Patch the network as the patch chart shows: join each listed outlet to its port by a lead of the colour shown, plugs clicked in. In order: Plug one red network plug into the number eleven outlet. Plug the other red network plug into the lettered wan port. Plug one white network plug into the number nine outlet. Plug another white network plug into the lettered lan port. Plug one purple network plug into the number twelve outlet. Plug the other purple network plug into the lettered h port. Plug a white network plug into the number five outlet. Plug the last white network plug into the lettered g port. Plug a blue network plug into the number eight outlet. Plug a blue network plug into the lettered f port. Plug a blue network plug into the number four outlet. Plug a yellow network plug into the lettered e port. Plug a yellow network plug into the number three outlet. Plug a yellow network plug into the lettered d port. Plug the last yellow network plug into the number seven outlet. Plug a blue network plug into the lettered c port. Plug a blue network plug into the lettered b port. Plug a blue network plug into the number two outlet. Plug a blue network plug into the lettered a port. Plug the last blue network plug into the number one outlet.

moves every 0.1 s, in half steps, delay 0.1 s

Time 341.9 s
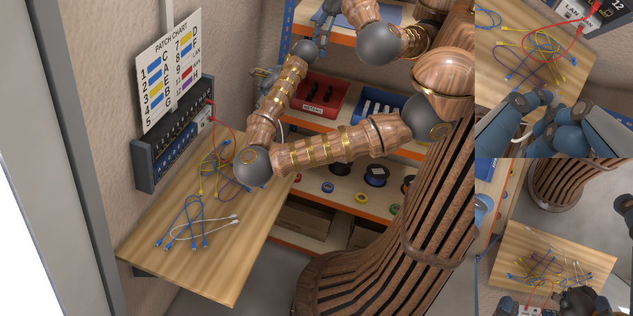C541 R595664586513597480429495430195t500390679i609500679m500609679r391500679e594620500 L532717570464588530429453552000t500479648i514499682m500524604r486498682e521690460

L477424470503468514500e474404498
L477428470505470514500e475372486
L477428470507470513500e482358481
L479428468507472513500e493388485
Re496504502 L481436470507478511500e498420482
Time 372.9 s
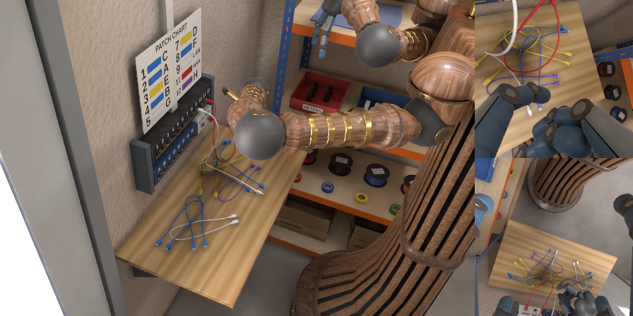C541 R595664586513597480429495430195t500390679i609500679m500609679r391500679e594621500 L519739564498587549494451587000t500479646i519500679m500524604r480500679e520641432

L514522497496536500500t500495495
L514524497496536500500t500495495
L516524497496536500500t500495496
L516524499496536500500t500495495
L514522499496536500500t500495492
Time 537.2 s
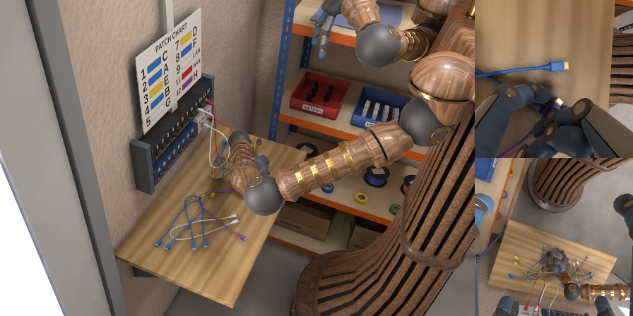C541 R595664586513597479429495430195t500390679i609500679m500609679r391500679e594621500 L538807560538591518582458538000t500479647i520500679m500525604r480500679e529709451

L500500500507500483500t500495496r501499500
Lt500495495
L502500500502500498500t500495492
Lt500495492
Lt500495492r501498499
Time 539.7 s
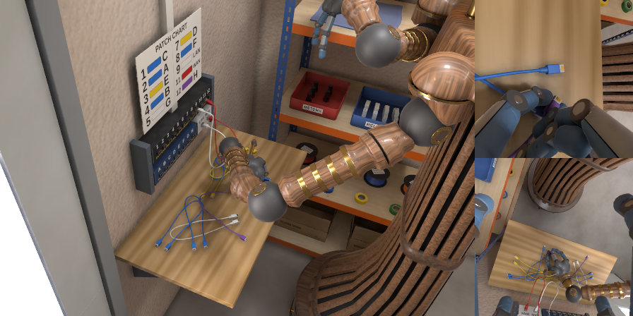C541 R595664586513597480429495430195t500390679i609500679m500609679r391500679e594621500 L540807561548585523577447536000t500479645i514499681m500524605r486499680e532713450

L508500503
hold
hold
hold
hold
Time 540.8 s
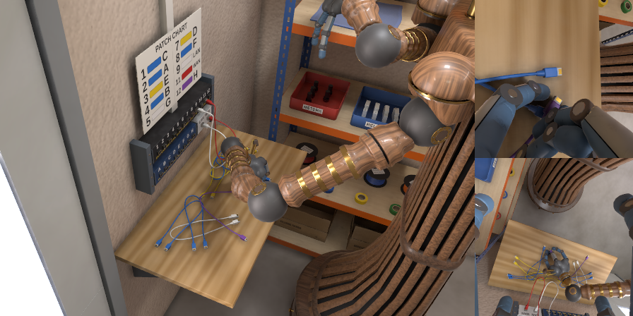C541 R595664586513597480429495430195t500390679i609500679m500609679r391500679e594621500 L541807561548585523577447536000t500479645i523501682m500524604r480500681e532713450

Lt500495494i495498496r507499499
Lt500495495i492499496r508498499
Lt500495495i495500498r508498498
Lt500495495i499500500r504498499
Lt500495496r499498500
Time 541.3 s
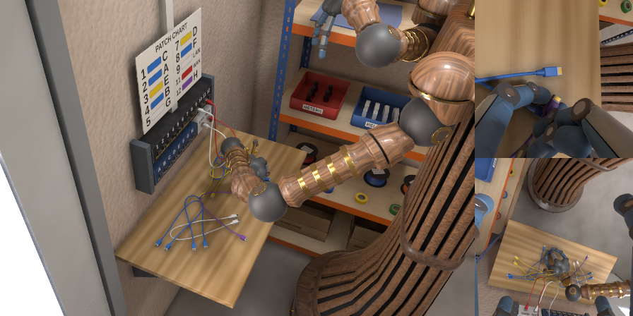C541 R595664586513597480429495430195t500390679i609500679m500609679r391500679e594621500 L541808561548585523577447536000t500479647i519500678m500525604r487500680e532713450

Li501500502r494498500
Li500500501r492498501
Lt500495491
Lt500495492r491499502
L502498502t500495492r492500502
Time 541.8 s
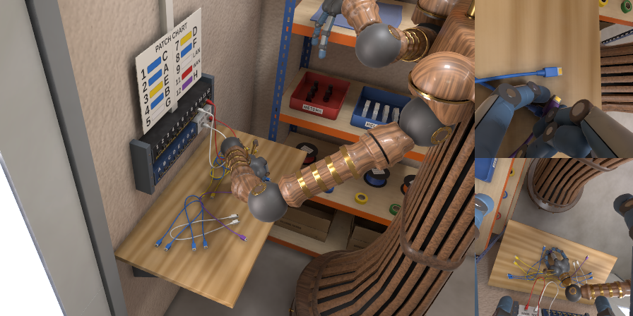C541 R595664586513597479429495430195t500390679i609500679m500609679r391500679e594621500 L541808561548585523577447536000t500479647i520500679m500524605r483499680e532713450

Lr493501503
L502496500t500495494r499501502
Lr508501500
Lt500495495r508501499
L504498502t500495496r505500498
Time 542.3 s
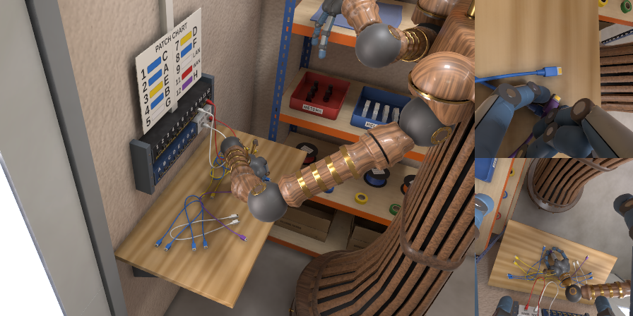C541 R595664586513597480429495430195t500390679i609500679m500609679r391500679e594621500 L541807561548585523577447536000t500479647i520500679m500525604r481500682e532713450

Lr499500499
Lt500495496r495500500
Lt500495494r496500499
Lt500495492r498500499
hold
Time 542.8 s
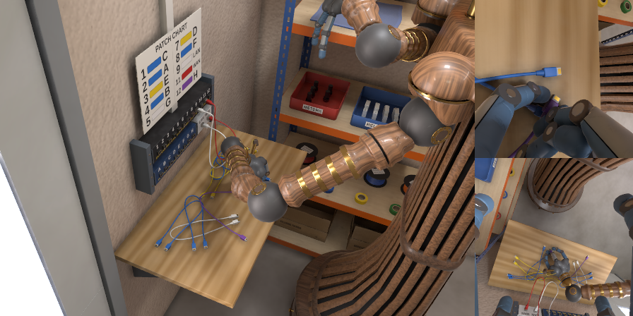C541 R595664586513597480429495430195t500390679i609500679m500609679r391500679e594621500 L541807561548585523577447536000t500479649i520500679m500524605r481500680e532713450

Lt500495492
Lt500495493
hold
hold
Lt500495495
hold
Lt500495496
Lt500495495
Lt500495492
hold
Lt500495492
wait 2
L498498500500498500500t500495495
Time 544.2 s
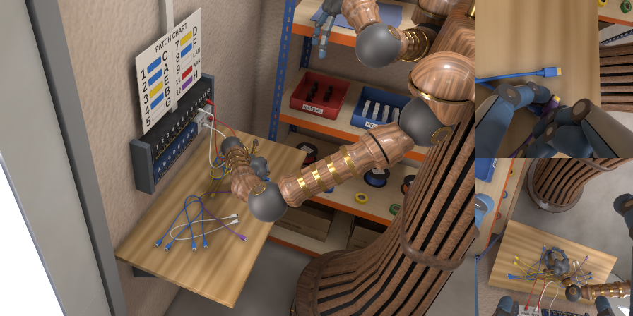C541 R595664586513597480429495430195t500390679i609500679m500609679r391500679e594621500 L541807561548585523577447536000t500479646i520500679m500524604r481500679e532713450

L496498498500496498500
L492498497502494496500t500495496
L490498497503492494500
L490498497502492496500t500495496
L494498497500494498500t500495495
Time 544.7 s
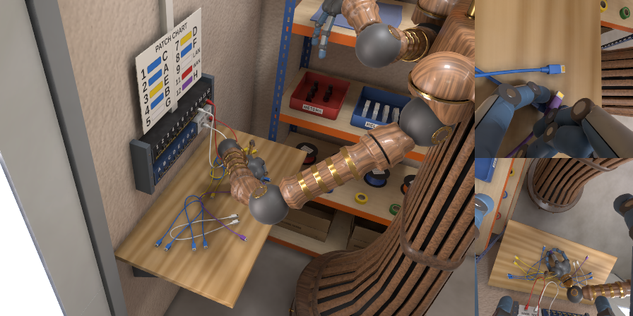C541 R595664586513597479429495430195t500390679i609500679m500609679r391500679e594621500 L539807560549583526573444538000t500479649i520500679m500525604r481500679e533714448

L496498498t500495491
Lt500495492
L502498502500500500500t500495492
Lt500495493
Lt500495494
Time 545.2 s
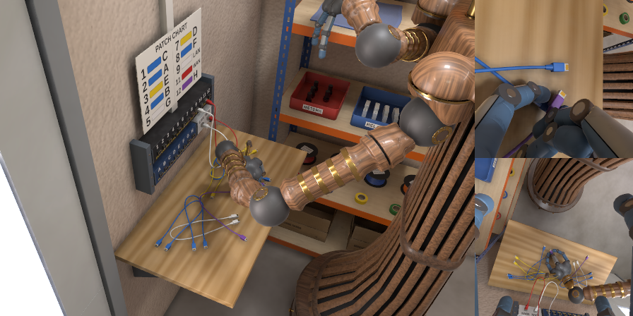C541 R595664586513597479429495430195t500390679i609500679m500609679r391500679e594621500 L537807560550582528572443540000t500479646i520500679m500524605r480500679e533714447

L502500500502500500500
L502500498502500498500t500495495
L500500498502500498500t500495495
L500502500t500495495
Li499500499
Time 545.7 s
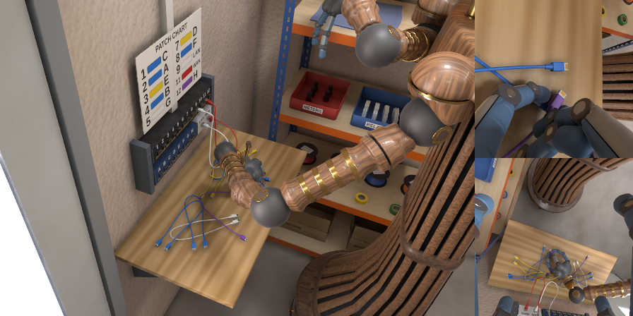C541 R595664586513597480429495430195t500390679i609500679m500609679r391500679e594621500 L537807560551581529571442540000t500479648i520500679m500525604r480500679e534715447

Lt500495492r500499499
Lr500498499
Lt500495492i499499499r499497499
Li499498499
Li492499499r508498499
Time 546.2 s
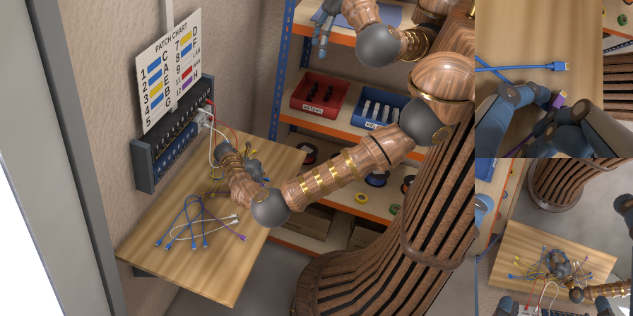C541 R595664586513597479429495430195t500390679i609500679m500609679r391500679e594621500 L537807560551581529571441539000t500479646i520500679m500524605r480500678e534715447

Lt500495495
Li493499499r507499499
Lt500495495r506498498
Lt500495495i493498497r505498498
hold
hold
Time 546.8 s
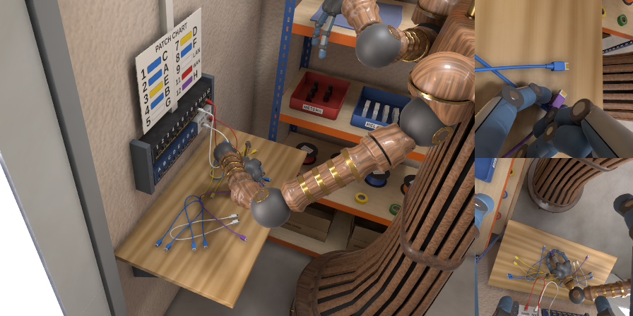C541 R595664586513597480429495430195t500390679i609500679m500609679r391500679e594621500 L537807560551581529571441539000t500479648i518500680m500524605r482500680e534715447

hold
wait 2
L504498500
L504492500
L504482502
L504472502t500495494r502499499
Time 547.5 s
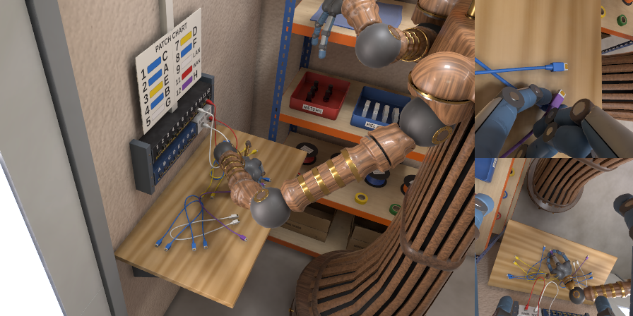C541 R595664586513597479429495430195t500390679i609500679m500609679r391500679e594621500 L537806560551581529571442539000t500479648i515499679m500524604r484499679e534715446

L504466502t500495495i497500499e497494494
L504466502t500495494
L504472502500500498500t500495491i498500499
L502480502t500495492
L502490502
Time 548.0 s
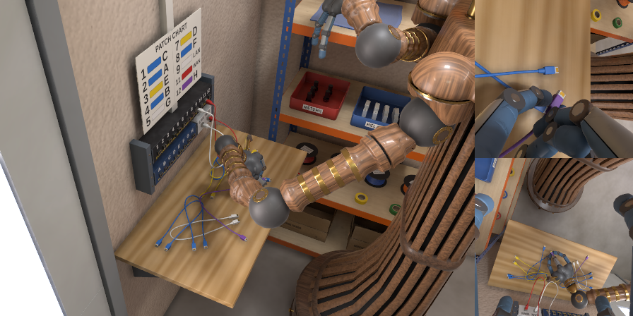C541 R595664586513597479429495430195t500390679i609500679m500609679r391500679e594621500 L537798560551581529571441540000t500479648i515498679m500524605r484498679e533712444

hold
hold
L504490500498498500500
L506480499496494500500
L510466499492486501500
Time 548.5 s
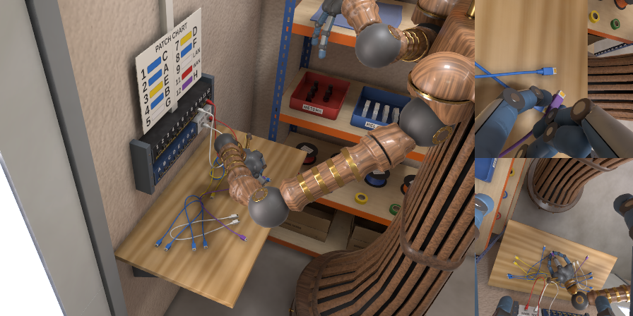C541 R594664586513597479429495430195t500390679i609500679m500609679r391500679e594621500 L537797560551581529570441540000t500479647i515498679m500525604r484498679e532711444

L512456497488480501500
L516444497484476501500
L518438496482472502500
L518434496482470502500
L518434494482468502500
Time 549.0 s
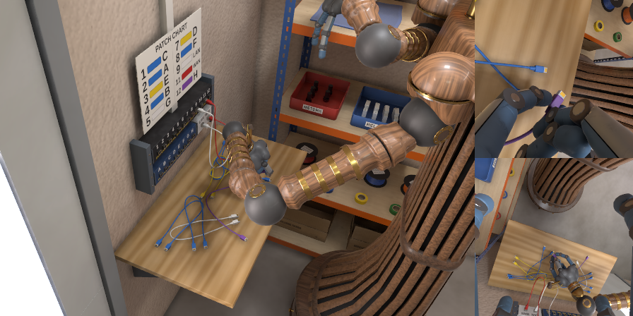C541 R595664586513597479429495430195t500390679i609500679m500609679r391500679e594621500 L540784559544585528561448560000t500479646i515498679m500524605r484498679e529703439

L518436494482466502500e487464487
L516438495484466501500
L512438495486468501500
L505436493488466503500
L499438492488464503500
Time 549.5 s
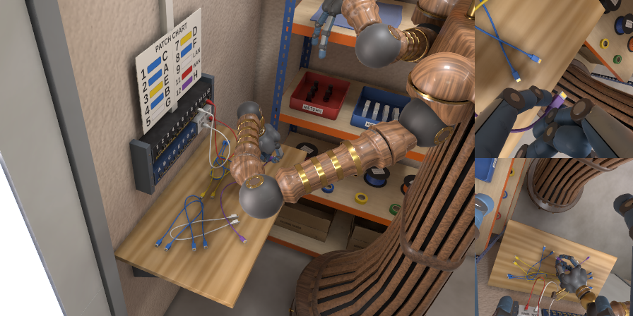C541 R595664586513597479429495430195t500390679i609500679m500609679r391500679e594621500 L544766557534590527538461584000t500479647i515498679m500525604r484498679e525691435

L495440490490466503500
L491442491492466503500
L487442489492464503500
L487442489494464503500e499470484
L487442489494464503500e499470484
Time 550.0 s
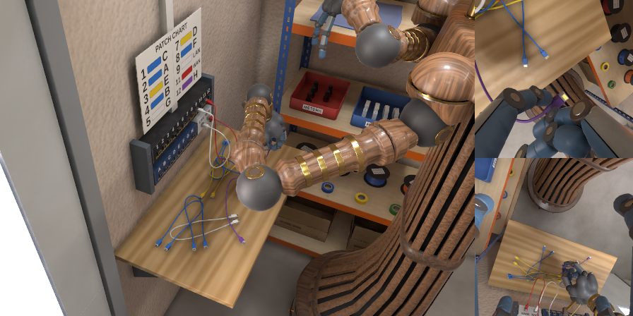C541 R595664586513597479429495430195t500390679i609500679m500609679r391500679e594621500 L541751554522593528511469594000t500479646i515498679m500524605r484498679e523679430

L487442489496464502500e501472484
L489442491498464502500
L490446495500464502500
L490446499500464504500
L493448507502464504500
